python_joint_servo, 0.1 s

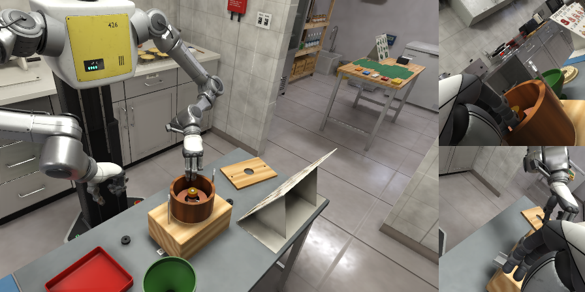R joints 57 71 -71 118 107 -50 -54, 501 -222 264, 0 0 -100, -18 98 0, 35, tips 14 25 134, 26 77 136, 7 76 135, -11 44 71. L joints 22 41 -62 119 -7 -45 55, 541 59 211, 32 -22 -92, -76 53 -38, 14, tips 16 -35 135, 26 -65 136, 7 -65 136, -11 -44 71. Torso joints 888. Base. Camera 1099 -468 865, -53 64 -56, 72 69 10
right.servo_j([0.987, 1.236, -1.245, 2.067, 1.872, -0.878, -0.943])
right.gripper.move(0.035)
right.move_thumb(0.014, 0.025, 0.134)
right.move_index(0.026, 0.077, 0.136)
right.move_middle(0.007, 0.076, 0.135)
right.move_ring(-0.011, 0.044, 0.071)
left.servo_j([0.378, 0.724, -1.074, 2.071, -0.128, -0.778, 0.961])
left.gripper.move(0.014)
left.move_thumb(0.016, -0.035, 0.135)
left.move_index(0.026, -0.065, 0.136)
left.move_middle(0.007, -0.065, 0.136)
left.move_ring(-0.011, -0.044, 0.071)
torso.move(0.888)
base.move(0.000, 0.000, 0.000)

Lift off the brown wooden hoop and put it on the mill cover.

right.move_middle(0.007, 0.077, 0.135)
left.gripper.move(0.000)
left.move_thumb(0.017, -0.040, 0.135)
left.move_index(0.026, -0.059, 0.136)
left.move_middle(0.007, -0.059, 0.136)
